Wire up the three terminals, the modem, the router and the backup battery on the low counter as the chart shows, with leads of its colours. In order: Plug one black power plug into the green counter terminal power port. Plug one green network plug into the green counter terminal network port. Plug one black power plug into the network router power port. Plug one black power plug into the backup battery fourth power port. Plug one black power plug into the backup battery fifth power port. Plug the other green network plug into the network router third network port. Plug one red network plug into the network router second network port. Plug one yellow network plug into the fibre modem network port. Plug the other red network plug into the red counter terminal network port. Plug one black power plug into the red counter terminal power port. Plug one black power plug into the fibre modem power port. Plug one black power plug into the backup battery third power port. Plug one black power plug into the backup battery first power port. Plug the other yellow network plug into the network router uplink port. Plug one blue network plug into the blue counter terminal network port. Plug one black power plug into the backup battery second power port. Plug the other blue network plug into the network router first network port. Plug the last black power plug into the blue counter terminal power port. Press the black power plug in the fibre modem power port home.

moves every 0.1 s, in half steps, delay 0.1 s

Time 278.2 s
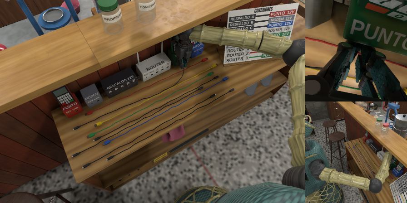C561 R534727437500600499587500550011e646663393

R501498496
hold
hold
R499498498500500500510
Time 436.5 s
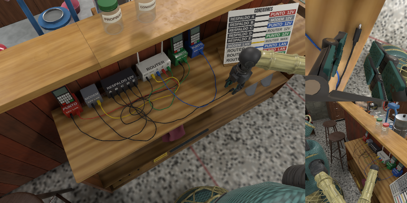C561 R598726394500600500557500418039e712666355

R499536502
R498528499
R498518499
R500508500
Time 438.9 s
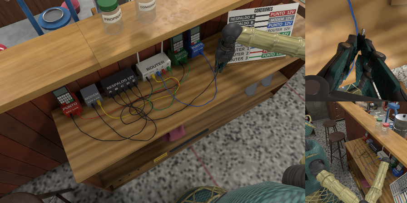C561 R580716421500600499599500486011e692661372

R471522544502436501500
R471526542502436501500e467508522
R471528544502442501500
R469528549502458501500
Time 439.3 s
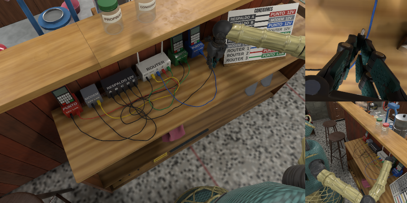C561 R573721431500600499594500533011e682661378

R465524554502472501500
R468520551502486501500
R475516543502496501500
R480510532
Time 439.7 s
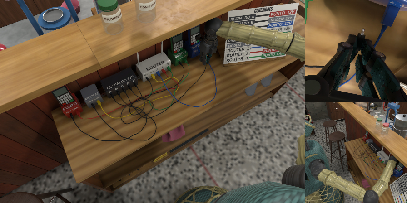C561 R566726443500600499586500550011e672661384

R486506521
R493502510e490510505
Re498506501
hold
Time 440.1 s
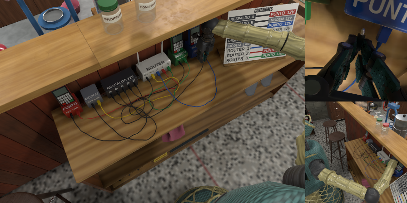C561 R563727447500600500587500550011e667662386

hold
hold
hold
R493500504
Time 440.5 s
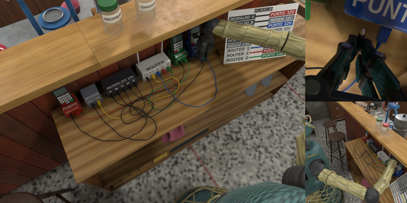C561 R563727447500600500587500550011e667662386

R485500508498500499500
R484498512
R488498513
R492498512
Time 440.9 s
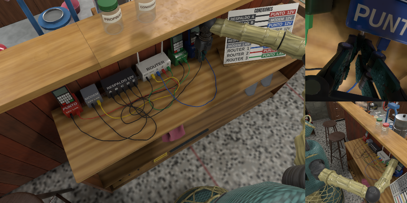C561 R561727449500600499587500550011e664661387

R490498512
R489500516
R489500518
hold
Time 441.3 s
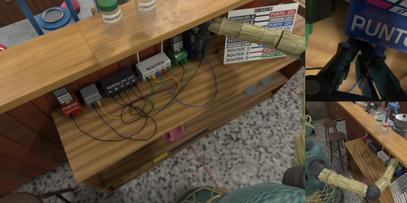C561 R560727451501600498587501550011e661661388

hold
hold
R499500502
R501500496
Re507506498
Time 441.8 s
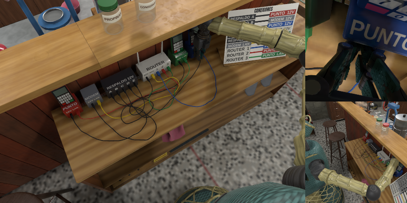C561 R559727451501600498587500550011e661661388

R501498496
hold
hold
R499498498500498500510
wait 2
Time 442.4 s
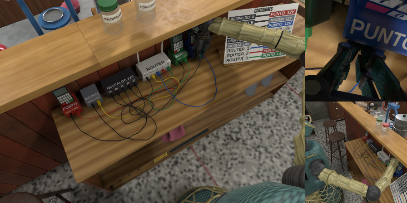C561 R559727451500600499586500550011e662662388

R499496496
R501482490
R504468478
R511468447
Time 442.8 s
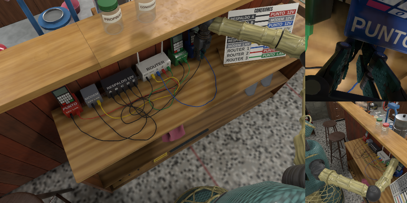C561 R560725450500600499586500550021e662661388

R514484417e550502479
R507488396e548504479
R494482384500500500500e541498481
R475474380e522496490
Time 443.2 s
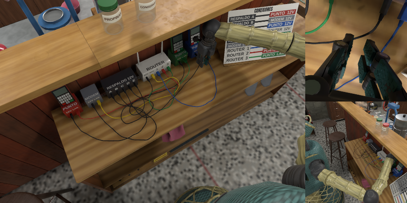C561 R562721431500600500586500550021e671660384

R459470384
R439476395
R421482406e445486524
R405492418e422488531
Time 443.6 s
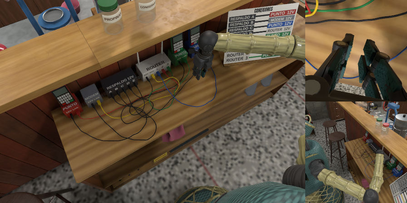C561 R552715407500600501586500550021e672658384

R393496429e406488535
R389498437e396490534
R389500437e395492530
R391500437e391490524
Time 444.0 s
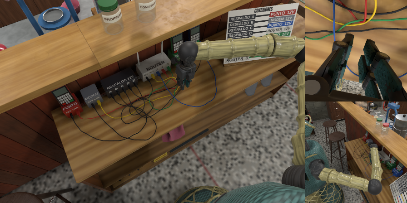C561 R529715392500600500586500550021e652655391

R391500437e388490519
R391500437e383492514
R391500437e387494509
R391500439e380494503
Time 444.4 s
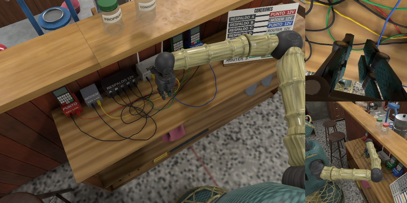C561 R505715378501600500586500550021e627653395

R391500437e384492497
R391500437e382494491
R391500437e386498485
R391500439e383502480
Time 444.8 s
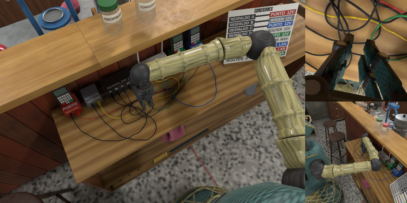C561 R481715364501600500586500550021e601651395

R390500441e384502475
R387506452e384504468
R384514470e390512464
R382522497e395514459
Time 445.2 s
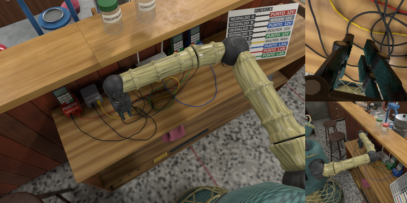C561 R456716352501600499586499550021e574652389

R384530520e402520457
R387526538e407526456
R394518548e417522455
R410510553503500503500e429514457
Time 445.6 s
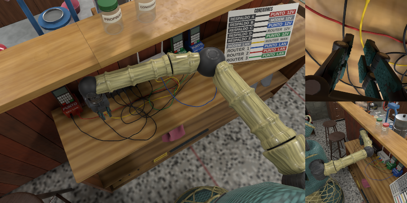C561 R431721357501600499586500550021e551656379

R427506552e438516461
R448508543
R468518530
R487526517
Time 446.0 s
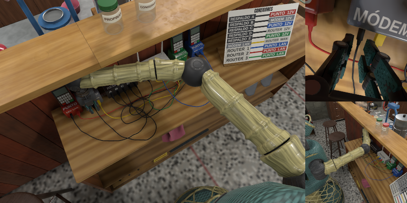C561 R416723366501600499586500550021e537659369

R497522510
R501512502
R502502501502500501479
hold
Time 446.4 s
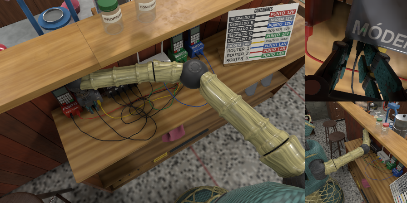C561 R415727367500600500586500550021e535661368

R499500502500500500500
hold
hold
R494500505
R493500510
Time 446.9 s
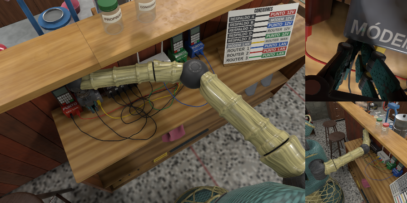C561 R416727367500600500587500550010e536661368

R493500510
hold
hold
R498500501
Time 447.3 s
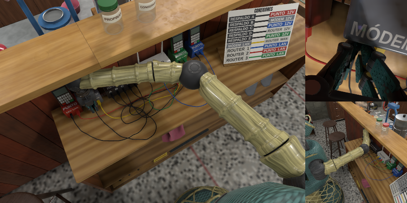C561 R415727367501600499587499550010e535662368

R499500496e509502505
R502500494e507506506
hold
hold
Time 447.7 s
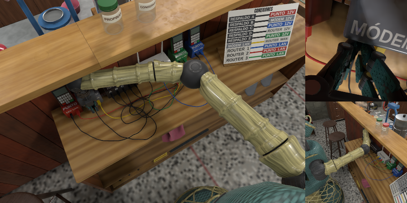C561 R415727367500600500586500550010e536662369

hold
R499500496498500499510
R499500498
hold
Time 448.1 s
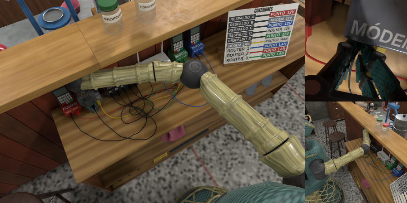C561 R415727367500600500587500550017e536662369

R500496500
R504482495
R508470486
R522474461
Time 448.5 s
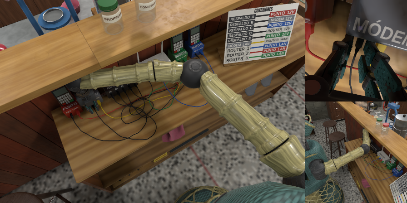C561 R416725366500600500587500550021e536661369

R537488436e533488522
R549496416e536496525
R555496404e535492523
R557492398e532488520
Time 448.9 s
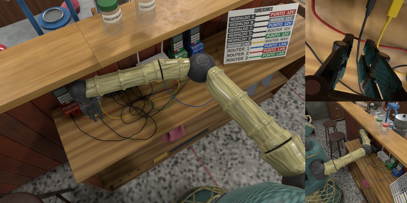C561 R425723351500600500587500550021e542658373

R559492396498500499540e527486516
R559486398e518482509
R556480400e515482506
R556470400e510480503
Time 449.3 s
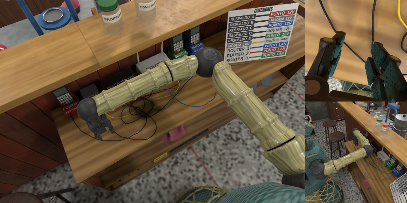C561 R438720329499600501587500550059e548654376

R556464400e501470496
R554464401e496472493
R553462405e494474492
R549466412e494476492
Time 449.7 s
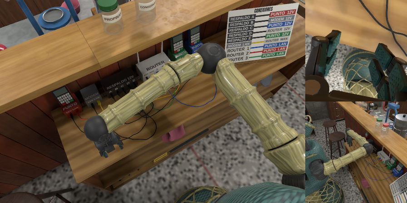C561 R450713308499600500587500550061e549648376

R544470421e489478488
R535476435e489482488
R527480450e490488491
R521486462e493492494
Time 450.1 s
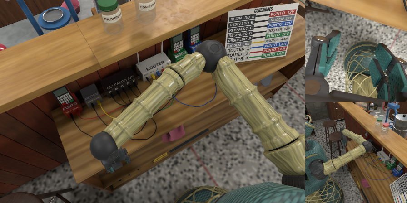C561 R459706292499600500586500550061e548643374

R514490475e493492494
R506496487e497496497
R501498496e500500500
hold
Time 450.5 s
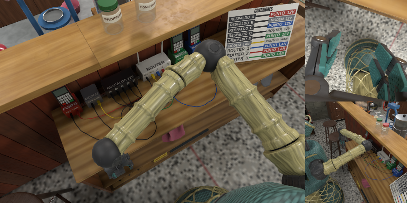C561 R462705288500600500587500550061e547641373

hold
hold
hold
hold
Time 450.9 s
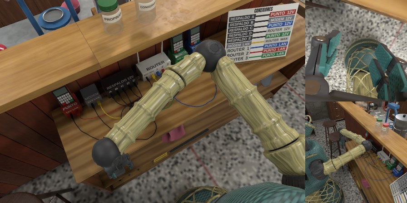C561 R462705288500600500586500550061e547641373

hold
hold
hold
hold
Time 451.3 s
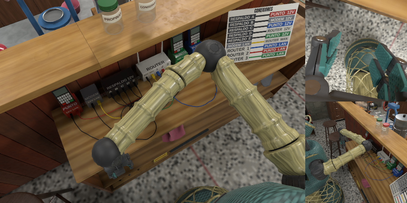C561 R462705288500600500586500550061e547641373

done
